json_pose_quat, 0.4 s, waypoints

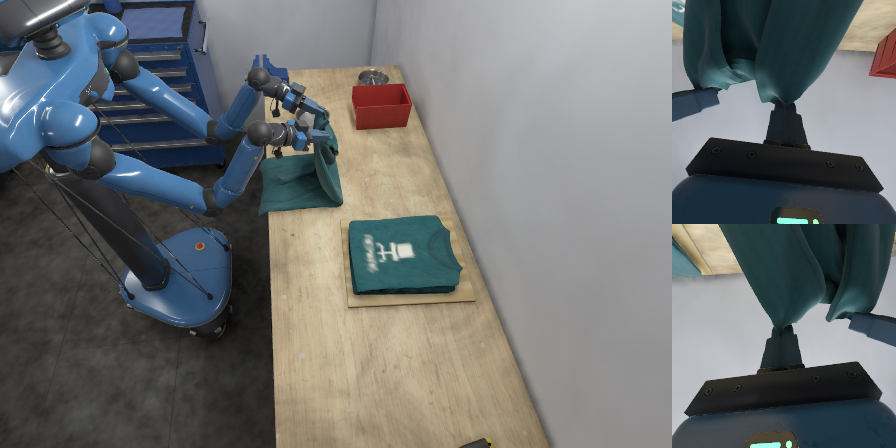R 717 -89 1167, 87 29 -39, -32 95 0, 3. L 720 39 1168, 86 -33 -39, 36 93 0, 3. Base. Camera 593 -1019 1991, 11 57 -81, 99 -15 3
{"right": {"position": [0.717, -0.089, 1.167], "rotation": [0.545, -0.135, 0.823, 0.089], "gripper": 0.003}, "left": {"position": [0.720, 0.039, 1.168], "rotation": [0.541, 0.154, 0.820, -0.101], "gripper": 0.003}, "base": [0.000, 0.000, 0.000]}

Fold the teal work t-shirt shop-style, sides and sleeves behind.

{"right": {"position": [0.672, -0.088, 1.143], "rotation": [0.561, -0.133, 0.812, 0.092], "gripper": 0.000}, "left": {"position": [0.675, 0.040, 1.143], "rotation": [0.560, 0.152, 0.808, -0.104], "gripper": 0.000}}
